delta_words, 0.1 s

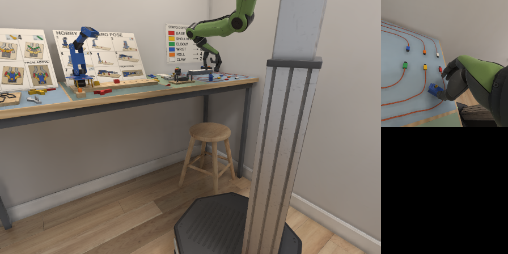R 123 114 1241, 1 100 5, 100 -2 8, 40, tips 15 19 124, 23 75 125, 6 74 125, -10 40 66. Base. Camera 990, 0 37 93, 100 0 0

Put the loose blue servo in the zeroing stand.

R down 23 tipnear 2 cw 2t500500500i500500500m500500500r500500499 B500500500
